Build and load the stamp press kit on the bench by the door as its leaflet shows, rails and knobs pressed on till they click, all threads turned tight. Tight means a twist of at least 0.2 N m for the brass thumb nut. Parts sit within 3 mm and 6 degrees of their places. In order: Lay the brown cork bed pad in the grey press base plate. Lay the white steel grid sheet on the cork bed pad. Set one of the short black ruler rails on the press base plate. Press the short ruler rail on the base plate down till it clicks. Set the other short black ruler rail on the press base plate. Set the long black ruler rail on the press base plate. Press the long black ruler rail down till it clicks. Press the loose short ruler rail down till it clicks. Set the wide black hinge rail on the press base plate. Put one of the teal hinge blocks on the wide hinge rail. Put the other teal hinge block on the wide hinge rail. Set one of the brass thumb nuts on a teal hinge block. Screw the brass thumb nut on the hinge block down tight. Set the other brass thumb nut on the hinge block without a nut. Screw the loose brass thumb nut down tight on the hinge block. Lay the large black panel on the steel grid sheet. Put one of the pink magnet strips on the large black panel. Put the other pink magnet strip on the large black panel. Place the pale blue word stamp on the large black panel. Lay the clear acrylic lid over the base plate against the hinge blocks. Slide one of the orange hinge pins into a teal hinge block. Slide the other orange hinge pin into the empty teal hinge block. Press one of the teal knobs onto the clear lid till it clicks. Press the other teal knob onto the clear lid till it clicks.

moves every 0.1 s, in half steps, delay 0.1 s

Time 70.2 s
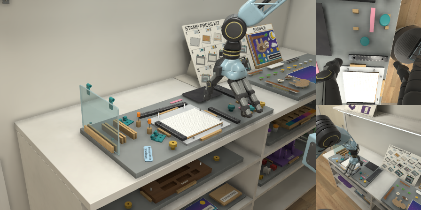C524 R567624533500600501566500425149t500413676i530625657m500585678r470625657e648477505

R500502500
hold
R500502500
hold
R500502500
R500504500
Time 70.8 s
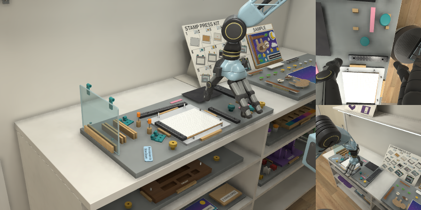C524 R567625533500600501566500425149t500413676i530625657m500585678r470625657e647478505

R500504500
R500506500
R500508500
R500510500
R502508500
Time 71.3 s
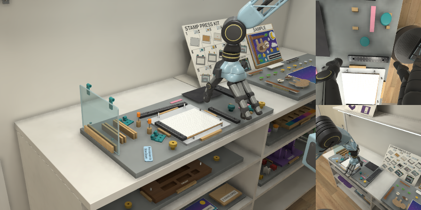C524 R567626533500600501566500424149t500413676i530625657m500585678r470625657e647478506

hold
hold
R500500500
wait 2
R500506500
R500512500
R500520500
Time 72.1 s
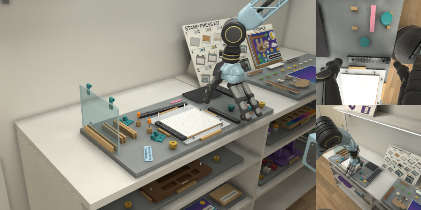C524 R567628533500600501566501425149t500413676i530625657m500585678r470625657e646479506

R500522500
R500518498
R500512500
hold
R500502500
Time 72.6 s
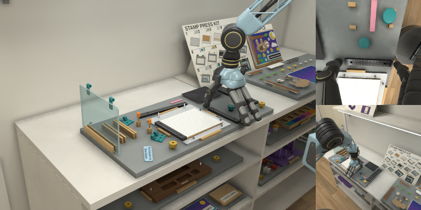C524 R567632533500600501566500425149t500413676i530625657m500585678r470625657e645481508

hold
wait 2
Rt500504500m500497500
R502498502t500506500m500495500
hold
Rm500496500
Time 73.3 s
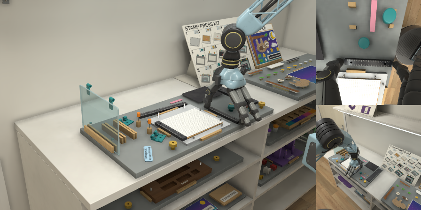C524 R567632533500600501566501425141t500417676i530625657m500581678r470625657e645481508

Rt500502500m500496500
Rt500502500m500495500
Rt500499500m500499500
Rt500502501i500498501m500495501r500497503
Rt500504502i500494505m500493502r500493506
Rt500506502i500493506m500491502
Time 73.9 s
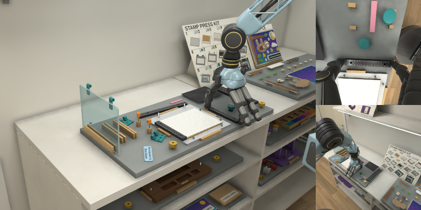C524 R567632533500600501566501425137t500418676i530624658m500578678r470624657e645481508

Rt500506501i500492506r500492506
Rt500506501i500492506m500493501r500492506
Ri500492506r500492506
Ri500492505r500492505
Ri500492505r500492505
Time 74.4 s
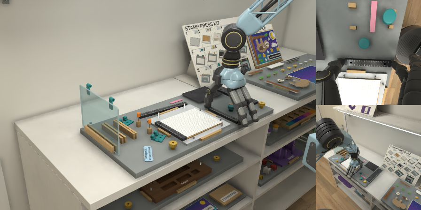C524 R567632533500600501566501425134t500419676i530613666m500577678r470613666e645481508

hold
Ri500494503m500492502r500493504
hold
R500498500i500495503
R498492500
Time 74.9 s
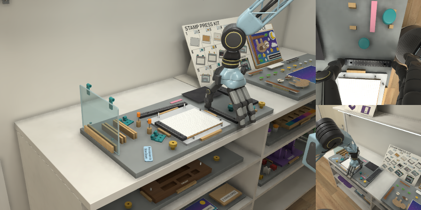C524 R567632533500600501566501425134t500419676i530603672m500577678r470603673e645481508

R492482499
R483472496
R467470492
R454474488
R448486487
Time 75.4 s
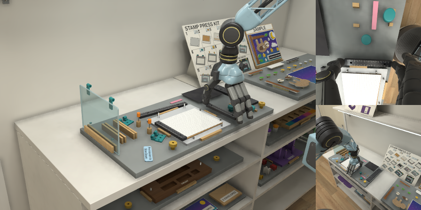C524 R565628533500600501566501425135t500419676i530600674m500577678r470601673e644480506

R452496488
R469504492
R483508496
hold
hold
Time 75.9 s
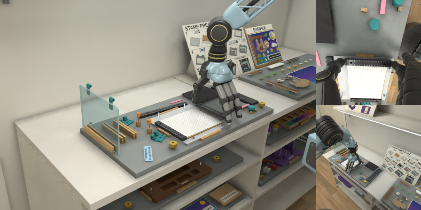C524 R554626530500600501566500425135t500419676i530600674m500577678r470601673e638481507

hold
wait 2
R500504500502498500500
R500508502502496500500
R500508502
hold
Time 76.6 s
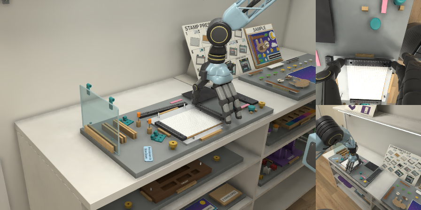C524 R554627530500600501567501425135t500419676i530600674m500577678r470601673e637481507

hold
R500500498
hold
hold
hold
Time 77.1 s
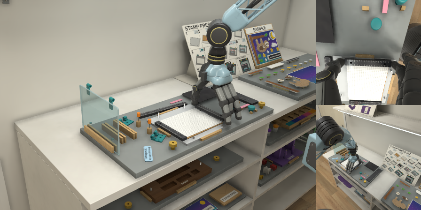C524 R554628530500600501567501426135t500419676i530600674m500577678r470601673e637482507

hold
R502500500
R502504500
R502508500
R500510500
R500512498
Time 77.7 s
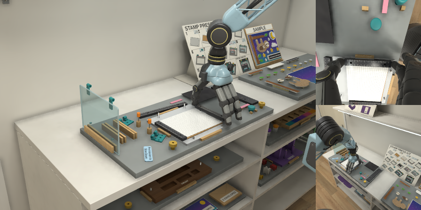C524 R554628531500600501567501426135t500419676i530600674m500577678r470601673e637482507

hold
R500506498
hold
hold
R500500500500500500500
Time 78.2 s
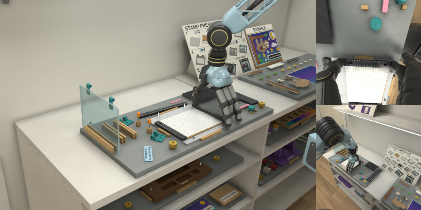C524 R554630531500600502567501425135t500419676i530600674m500577678r470601673e636482508

hold
hold
hold
Rt500503501m500495501
Rt500501500m500499500
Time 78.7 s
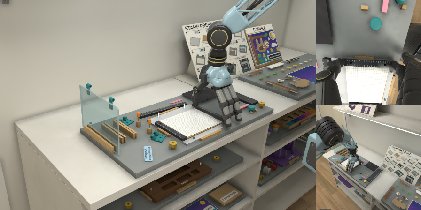C524 R554629531500600502566501425135t500419676i530600674m500577678r470601673e636482508

Rt500499500m500501500
hold
Rt500499500m500501500
Rt500499500m500501500
Rt500496501m500503501
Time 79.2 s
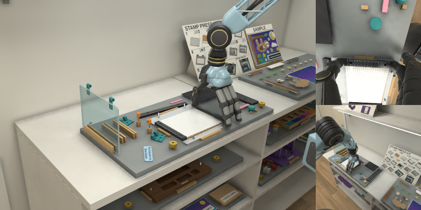C524 R554630531500600502566501425138t500417676i530600674m500579678r470601673e636482508

Rt500497501
Rt500497500i500511493m500504500r500511494
Ri500516490r500516490
R500498500i500516490m500502499r500516489
R500494500i500514489r500510492
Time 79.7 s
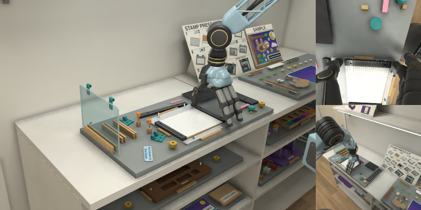C524 R554630531500600502567501425146t500414676i530608669m500583679r470610669e636482508

R500488500i500510492m500501500r500509492
R500484500i500507494r500507494
R500482500
R502482500i500502498
R502486502
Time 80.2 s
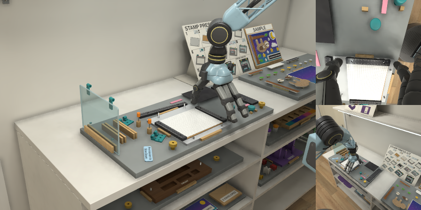C524 R554627530500600502567501425148t500413676i530623658m500585678r470624658e637481507

R502492502
R500498500
hold
hold
R500492500t500501500
